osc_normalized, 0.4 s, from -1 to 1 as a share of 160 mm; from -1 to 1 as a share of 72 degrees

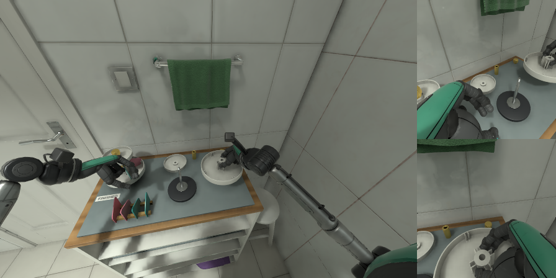R 491 -146 148, 29 50 -82, 87 -50 1, 23, tips 14 26 124, 24 63 125, 7 65 125, -10 41 58, -22 41 53. L 435 180 174, -17 -54 -82, -95 31 0, 24, tips 15 -27 124, 23 -66 125, 7 -67 125, -10 -40 66, -21 -39 60. Base. Camera 114 -16 553, 79 -15 -60, -17 -98 1

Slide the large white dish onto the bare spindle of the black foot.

[0.001, 0.326, 0.406, 0.000, -0.001, -0.007, 0.82, 0.012, -0.001, 0.002, 0.000, 0.000, 0.000, 0.000, 0.000, 0.000, -0.005, 0.015, -0.012, -0.002, 0.005, -0.011, 0.000, 0.000, 0.000, 0.000, 0.000, 0.000, 0.50, 0.000, 0.000, 0.000, 0.000, 0.000, 0.000, 0.000, 0.000, 0.000, 0.000, 0.000, 0.000, 0.000, 0.000, 0.000, 0.000, 0.000, 0.000]
